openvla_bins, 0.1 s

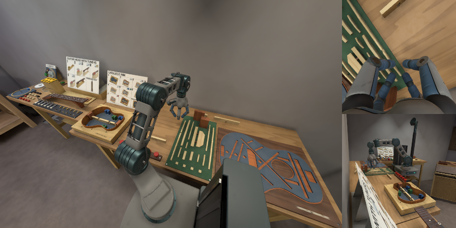R 57 11 830, -5 80 60, 13 -59 80, 32, tips 0 -26 157, 26 0 157, 0 25 157, -25 0 157. Base. Head -69 43. Camera 694, 0 -73 -68

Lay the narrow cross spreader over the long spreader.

145 122 137 130 151 148 52 128 128 128 128 128 128 128 128 128 128 128 128 128 128 128 128 128
